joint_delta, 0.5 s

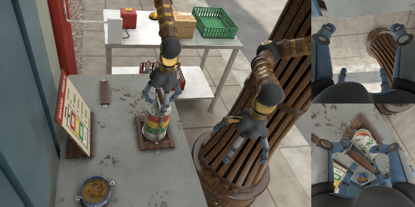R joints 68 90 -118 117 77 -65 0, 550 -379 252, 0 1 -100, 63 78 0, 101, tips 0 -63 179, 42 0 176, 0 58 180, -42 0 176. L joints -93 53 95 118 -54 -103 68, 498 7 249, 0 0 -100, 0 -100 0, 195, tips 0 110 179, 110 0 179, 0 -110 179, -110 0 179. Torso joints 520. Base. Camera 1233 44 1032, -59 -39 -71, -64 75 13

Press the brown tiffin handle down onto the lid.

R500500500500499499500499t500500500i502500500m500500500r497500501 L500499501499501501501500
